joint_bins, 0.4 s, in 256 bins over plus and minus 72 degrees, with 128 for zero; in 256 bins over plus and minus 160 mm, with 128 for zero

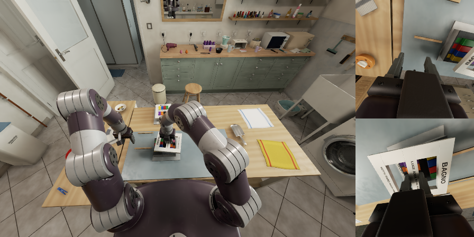R joints -32 37 30 77 0 35 -140, 433 48 136, 0 0 -100, 13 99 0, 24. L joints 18 33 15 106 0 27 -18, 419 307 171, -1 -1 -100, 0 -100 1, 56. Torso joints 785. Base. Camera 20 0 857, 65 -2 -76, -3 -100 0

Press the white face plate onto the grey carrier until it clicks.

123 138 125 118 128 130 122 36 131 129 127 126 128 130 125 153 128 128 128 128
